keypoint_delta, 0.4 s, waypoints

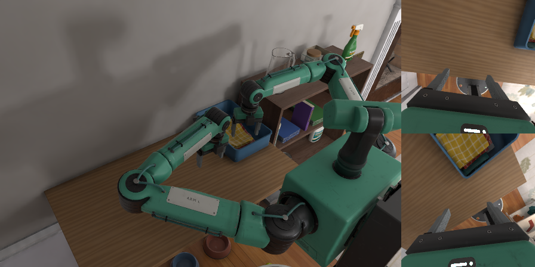R 222 904 1039, 0 100 1, 99 0 15, 90. L 72 907 880, -5 100 7, 84 0 55, 90. Base. Camera 1158, 3 66 75, 100 -4 0

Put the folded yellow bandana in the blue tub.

done
